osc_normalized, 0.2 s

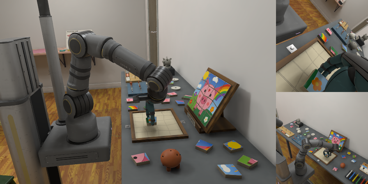R 352 -122 48, 0 0 -100, -3 100 0, 42, tips 13 10 104, 20 64 105, 6 65 105. Base. Camera 258 -850 420, 6 94 -33, 100 -8 -5

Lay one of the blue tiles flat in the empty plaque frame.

[0.004, -0.131, -0.016, 0.004, -0.005, -0.005, 0.33, 0.000, 0.000, 0.000, 0.000, 0.000, 0.000, 0.000, 0.000, 0.000, 0.000, 0.000, 0.000]
